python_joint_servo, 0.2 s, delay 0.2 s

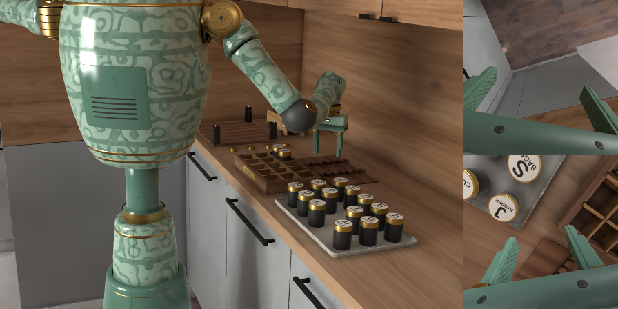R joints -19 40 27 106 88 -125 49, 252 -521 144, 0 -1 -100, 25 97 -1, 62. L joints 97 66 -94 102 129 -112 72, 425 369 364, 0 0 -100, 0 100 0, 110. Torso joints 586. Base. Camera -1504 -577 674, 93 19 -30, 21 -98 1
right.servo_j([-0.328, 0.695, 0.473, 1.848, 1.529, -2.177, 0.851])
right.gripper.move(0.062)
left.servo_j([1.696, 1.155, -1.640, 1.786, 2.259, -1.947, 1.265])
left.gripper.move(0.110)
torso.move(0.586)
base.move(0.000, 0.000, 0.000)

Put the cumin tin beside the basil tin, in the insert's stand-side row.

right.servo_j([-0.490, 0.598, 0.717, 1.757, 1.441, -2.057, 0.500])
left.servo_j([1.699, 1.155, -1.640, 1.786, 2.262, -1.951, 1.267])
torso.move(0.584)
